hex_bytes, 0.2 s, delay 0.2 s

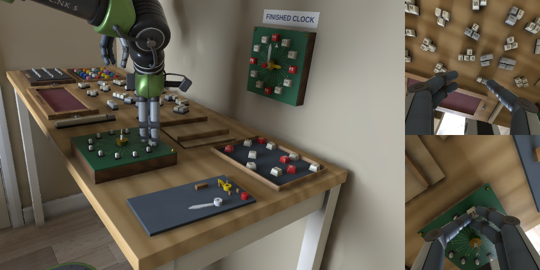R -94 259 629, 3 100 -7, 9 -7 -99, 0, tips 0 -10 145, 12 14 148, -12 0 144. L -268 174 1046, 1 100 0, 77 -1 -64, 50, tips 0 34 145, 12 -34 146, -12 -33 147. Base. Camera 1129, 2 37 93, 100 -6 0

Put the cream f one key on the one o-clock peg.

800800800800800800FFF8008008008008008008008008008008008008008008009A2800800800800800800800800800800800800
